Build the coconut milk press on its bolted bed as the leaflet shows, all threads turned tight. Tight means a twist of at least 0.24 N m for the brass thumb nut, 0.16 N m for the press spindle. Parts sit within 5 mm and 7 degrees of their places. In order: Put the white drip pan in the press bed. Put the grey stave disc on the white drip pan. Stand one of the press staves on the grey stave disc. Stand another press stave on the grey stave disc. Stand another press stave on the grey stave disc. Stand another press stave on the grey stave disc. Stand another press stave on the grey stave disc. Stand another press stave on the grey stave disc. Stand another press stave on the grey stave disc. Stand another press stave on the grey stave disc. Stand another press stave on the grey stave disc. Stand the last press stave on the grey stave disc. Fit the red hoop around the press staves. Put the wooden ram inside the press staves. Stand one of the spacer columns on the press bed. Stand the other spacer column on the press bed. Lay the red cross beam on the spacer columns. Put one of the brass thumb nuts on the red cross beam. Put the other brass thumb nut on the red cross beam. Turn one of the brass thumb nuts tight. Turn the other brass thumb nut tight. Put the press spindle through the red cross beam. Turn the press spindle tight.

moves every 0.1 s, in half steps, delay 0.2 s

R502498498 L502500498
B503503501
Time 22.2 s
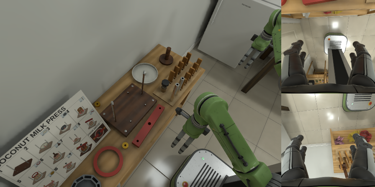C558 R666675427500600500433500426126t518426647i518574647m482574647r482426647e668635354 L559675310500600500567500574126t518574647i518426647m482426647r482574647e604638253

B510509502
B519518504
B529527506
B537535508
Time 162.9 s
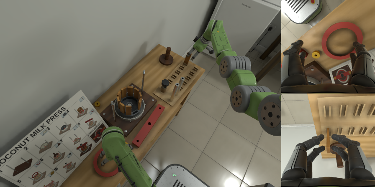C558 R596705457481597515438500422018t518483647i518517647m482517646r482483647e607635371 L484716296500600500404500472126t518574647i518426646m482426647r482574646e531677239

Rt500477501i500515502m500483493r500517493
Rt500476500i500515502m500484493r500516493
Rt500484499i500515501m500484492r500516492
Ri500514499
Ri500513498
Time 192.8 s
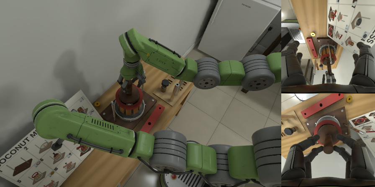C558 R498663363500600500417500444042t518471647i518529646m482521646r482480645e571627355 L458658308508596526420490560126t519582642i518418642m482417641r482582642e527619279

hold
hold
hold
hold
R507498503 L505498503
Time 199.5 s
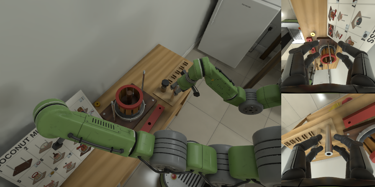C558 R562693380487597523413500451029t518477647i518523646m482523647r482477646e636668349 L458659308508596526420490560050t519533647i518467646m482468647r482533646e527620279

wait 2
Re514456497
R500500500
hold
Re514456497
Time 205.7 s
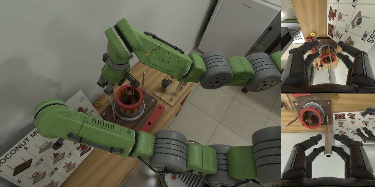C558 R481631342480597516438500421029t518477647i518523646m482515645r482484645e564603339 L458658308508596526420490560050t519533647i518467646m482468647r482533646e527620279

R506502501
R506502501
R504502499
R504504499
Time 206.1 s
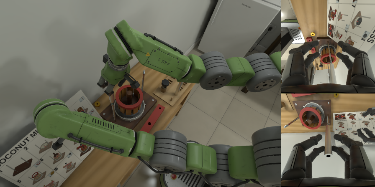C558 R481633342480597516438500421029t518477647i518523646m482515645r482484645e564604339 L458659308508596526420490560050t519533647i518467646m482468647r482533646e527620279

R506504501
R506506501
hold
hold
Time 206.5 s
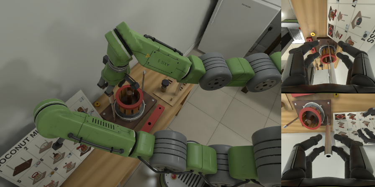C558 R481634342480597516438500421029t518477647i518523646m482515645r482484645e564605339 L458658308508596527420490560050t519533647i518467646m482468647r482533646e527620279

hold
R504500501500500498500
R504496501
hold
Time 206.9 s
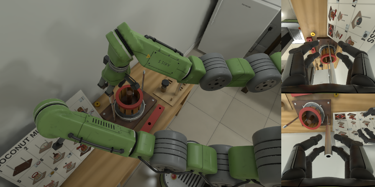C558 R481634342479597516438500421029t518477647i518523646m482515645r482485645e565605339 L458658308508596526420490560050t519533647i518467646m482468647r482533646e527620279

hold
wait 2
R506496499
hold
R504496501498500498500
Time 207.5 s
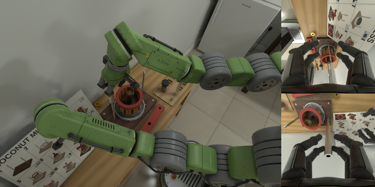C558 R481634342480597516438500421029t518477647i518523646m482515645r482485645e564605339 L458658308508596527420490560050t519533647i518467646m482468647r482533646e527620279

hold
R504496501
R506500499
R506502499
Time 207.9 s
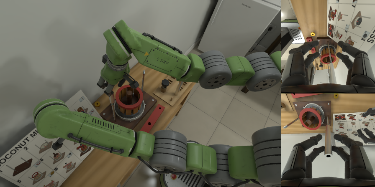C558 R481633342481597515438500421029t518477647i518523646m482515645r482485645e564603339 L458659308508596526420490560050t519533647i518467646m482468647r482533646e527620279

R506504501
R504504501
R504502501
hold
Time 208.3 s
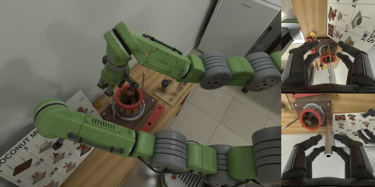C558 R481634342481597515438500421029t518477647i518523646m482515645r482485645e564604339 L458658308508596527420490560050t519533647i518467646m482468647r482533646e527620279

R506498501
hold
R506500501
R506516501
R506536501
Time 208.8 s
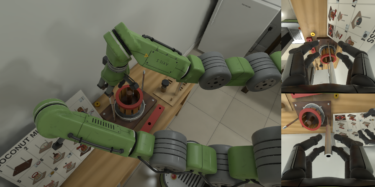C558 R481635342481597515438500421029t518477647i518523646m482515645r482485645e564605339 L458658308508596526420490560050t519533647i518467646m482468647r482533646e527620279

R504560501
R504574501
R506588501
R504582501
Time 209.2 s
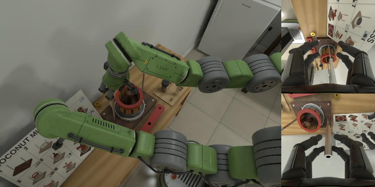C558 R481644342481597515438500421029t518477647i518523646m482515645r482485645e565610339 L458658308508596527420490560050t519533647i518467646m482468647r482533646e527620279

R504582501
R506580501
R504580501502498502500
R506582501
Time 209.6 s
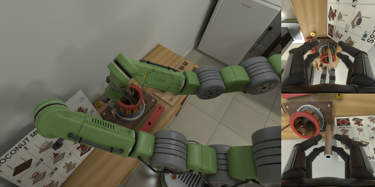C558 R481662342481597515438500421029t518477647i518523646m482516645r482485645e567621339 L458659308508596526420490560050t519533647i518467646m482468647r482533646e527620279

R504580501
R505576503
R505562503
R506542501
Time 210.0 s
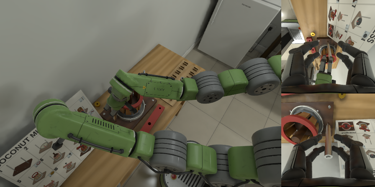C558 R481679342481597515439501421029t518477647i518523646m482516645r482485645e569628339 L458658308508596527420490560050t519533647i518467646m482468647r482533646e527620279

R506528501
R504520501
hold
R505500503
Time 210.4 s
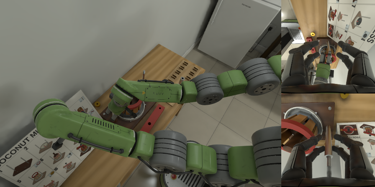C558 R481688342481597515439501421029t518477647i518523646m482516645r482485645e571631339 L458658308508596527420490560050t519533647i518467646m482468647r482533646e527620279

hold
hold
Rm500510500r500491499
Rm500509499r500492498
Rm500508498
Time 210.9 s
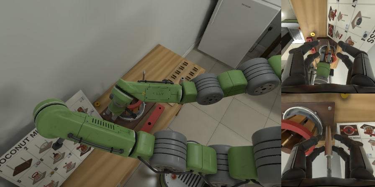C558 R481689342481597515439500421029t518477647i518523646m482516645r482485645e571631339 L458659308508596527420490560050t519533647i518467646m482468647r482533646e527620279

R504498499m500507500r500492501
Rm500502502r500496503
Rm500500503r500498503
Rm500498502r500501502
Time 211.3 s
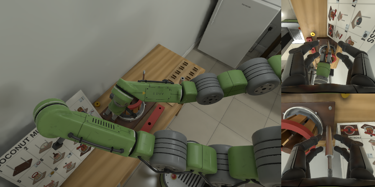C558 R481689342481597515439500421029t518477647i518523646m482525644r482477643e571631340 L458658309508596526420490560050t519533647i518467646m482468647r482533646e527620279

hold
hold
hold
R506478501t500501500i500499500m500499500
R506458499t500499500i500500501m500498500r500502500
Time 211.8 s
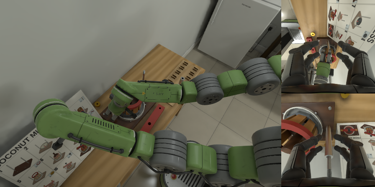C558 R481689342481597515439500421029t518477647i518523646m482525647r482475646e571631339 L458658308508596527420490560050t519533647i518467646m482468647r482533646e527620279

R507452496500502500500t500499500
R517460494500504500500i500501500
R539462492500510500500
R562464492502518500500
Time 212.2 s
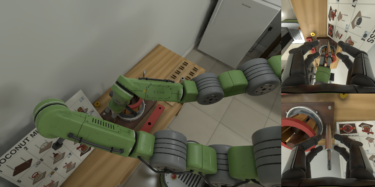C558 R481683342481597515438500421030t518477647i518523647m482523646r482477646e571631339 L458658308508596526420490560050t519533647i518467646m482468647r482533646e527620279

R584464503502526502500
R600466519502532502500
R606476538502536500500
R600484549502538498500
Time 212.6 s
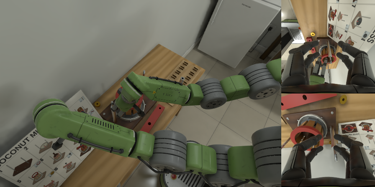C558 R492676341481597518430500429031t518477647i518523647m482523646r482477646e578639338 L458659308508596527420490560050t519533647i518467646m482468647r482533646e527620279

R595494554504538497500
R589498558504540499500
R588504560504540499500
R586508562504540497500
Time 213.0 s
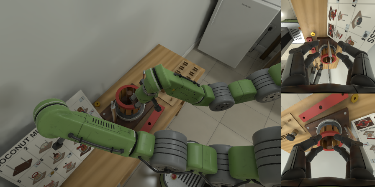C558 R513672350485596523414499449031t518477647i518523647m482523646r482477646e590648342 L459658309508596526420490560050t519533647i518467646m482468647r482533646e527620279

R586512562504538497500
R586514562504538497500
R586518562504540497500
R586522564505540497500
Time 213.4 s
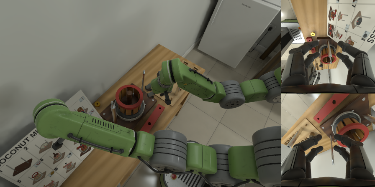C558 R530673363491596528403499474031t518477647i518523647m482523646r482477646e604649346 L458658308508596527420490560050t519533647i518467646m482468647r482533646e527620279

R587526566506538499500
R589528568504538499500
R589530566504536497500
R584532561504532497500
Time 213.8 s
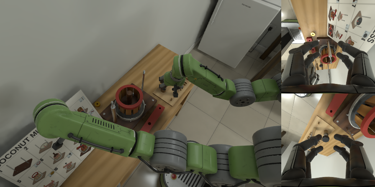C558 R547677376500595532400499501031t518477647i518523647m482523646r482477646e617651349 L458658308508596527420490560050t519533647i518467646m482468647r482533646e527620279

R569530547504524497500
R552526534502518498500
R531532520
R514540509502504500500
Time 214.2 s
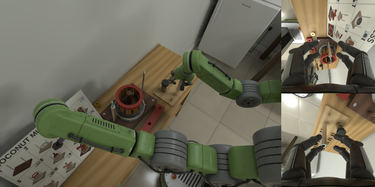C558 R563683388507594533403500522031t518477647i518523647m482523646r482477646e628655351 L459658308508596527420490560050t519533647i518467646m482468647r482533646e527620279

R504542501
R502538500
R502524500
hold
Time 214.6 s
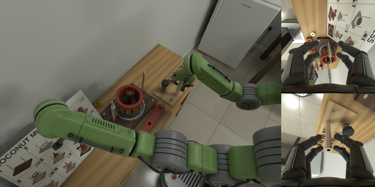C558 R567691391509594533404500527031t518477647i518523647m482523646r482477646e630661350 L458658308508596526420490560050t519533647i518467646m482468647r482533646e527620279

hold
hold
hold
hold
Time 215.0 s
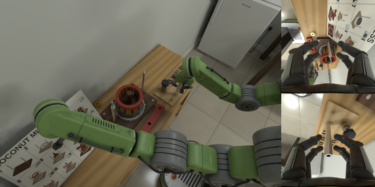C558 R567694391509594533404500527031t518477647i518523647m482523646r482477646e631663350 L458658308508596526420490560050t519533647i518467646m482468647r482533646e527620279

R500500500
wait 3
Rm500489500r500511499
Rm500483494r500517494
Rm500483494r500517494
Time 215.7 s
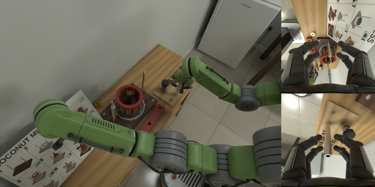C558 R567694391509594533404500527031t518477647i518523647m482523646r482477646e630663350 L458658308508596526420490560050t519533647i518467646m482468647r482533646e527620279

Rm500483493r500516493
Rm500484493r500516493
hold
hold
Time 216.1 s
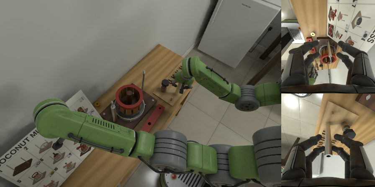C558 R567694391509594533404500527031t518477647i518523647m482516645r482485645e630663350 L458658308508596526420490560050t519533647i518467646m482468647r482533646e527620279

Rm500484493
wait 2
R502492500
R502484500
R502472500500498500500
R502460502500496500500
R497444505500492500500
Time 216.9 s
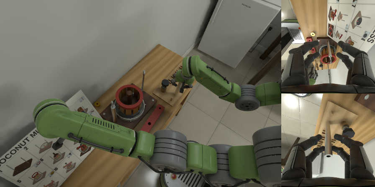C558 R567692391509594533404500527031t518477647i518523647m482516645r482485645e630662350 L458658308508596526420490560050t519533647i518467646m482468647r482533646e527620279

R490432510500486500500
R479424518500480500500
R473422526500474500500
R464422536500470500500
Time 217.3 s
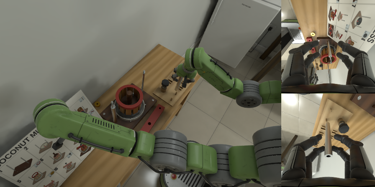C558 R565680392506594533402500519031t518477647i518523647m482516645r482485645e628656351 L458658308508596527420490560050t519533647i518467646m482468647r482533646e527620279

R459424541500466500500
R456428544500464500500
R456430544502462502500
R455432540502462502500
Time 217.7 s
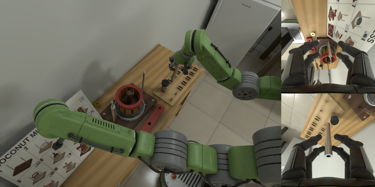C558 R556665400499594534400501497031t518477647i518523647m482516645r482485645e620645355 L458658308508596526420490560050t519533647i518467646m482468647r482533646e527620279

R454434536500462502500
R452434524500462502500
R448434515500462502500
R445434501502462502500
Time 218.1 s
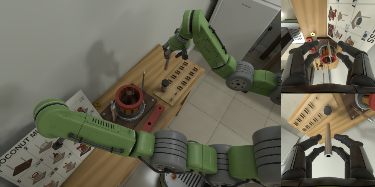C558 R546651408490594532405500470031t518477647i518523647m482516645r482485645e611637361 L458658308508596526420490560050t519533647i518467646m482468647r482533646e527620279

R444438487500462502500
R443442469500462502500
R444448456500464502500
R448456445500466502500
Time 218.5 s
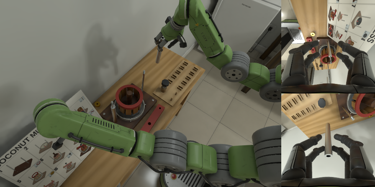C558 R533639407482594528416501445031t518477647i518523647m482516645r482485645e603627365 L458658309508596526420490560050t519533647i518467646m482468647r482533646e527620279

R454466442500468502500
R462480444500474502500
R470490453500480502500
R481498465498486502500
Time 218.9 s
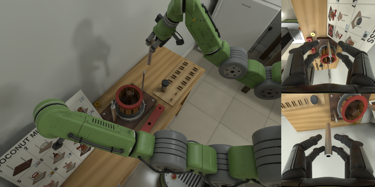C558 R522631395476594524432501427031t518477647i518523647m482516645r482485645e596619363 L458658308508596526420490560050t519533647i518467646m482468647r482533646e527620279

R491502477498492502500
R498506488500496502500
R501506496
hold
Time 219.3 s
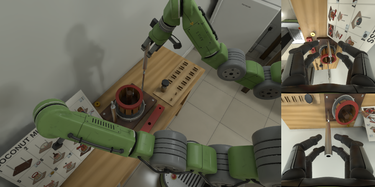C558 R517631389473594521438500421031t518477647i518523647m482516645r482485645e593619360 L458659308508596526420490560050t519533647i518467646m482468647r482533646e527620279

Re518468498
R504498499
Re518466496
Re518466496
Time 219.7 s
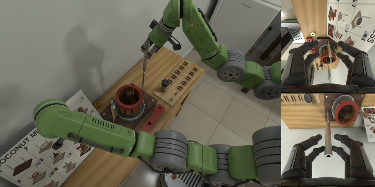C558 R517632389473594521438500421031t518477647i518523647m482516645r482485645e593620360 L458658308508596526420490560050t519533647i518467646m482468647r482533646e527620279

Re518466498
Re518466498
Re518466498
hold
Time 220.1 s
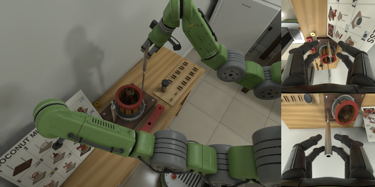C558 R517632388473594521438500421031t518477647i518523647m482516645r482485645e593620360 L458658308508596526420490560050t519533647i518467646m482468647r482533646e527620279

R506498501
Re520466498
Re518466496
hold
